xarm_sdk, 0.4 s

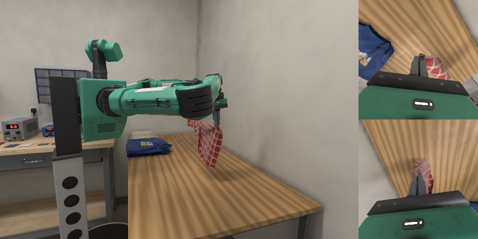R 530 -414 331, 14 -4 -99, -95 29 -14, 3. L 654 -19 332, 14 -4 -99, 29 -95 8, 2. Base. Camera -98 -1018 477, 54 83 -15, 84 -55 1
right.set_servo_cartesian([530.0, -413.6, 331.0, -171.7, 0.3, -106.9])
right.set_gripper_position(22)
left.set_servo_cartesian([654.1, -19.2, 332.3, 175.5, -7.3, 17.7])
left.set_gripper_position(17)
base.move(0.0, 0.0, 0.0)

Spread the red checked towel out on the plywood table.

right.set_servo_cartesian([530.0, -413.6, 331.1, -171.7, 0.2, -106.9])
right.set_gripper_position(43)
left.set_servo_cartesian([654.0, -19.1, 332.2, 175.5, -7.3, 17.8])
left.set_gripper_position(41)
base.move(0.2, -0.1, 0.0)
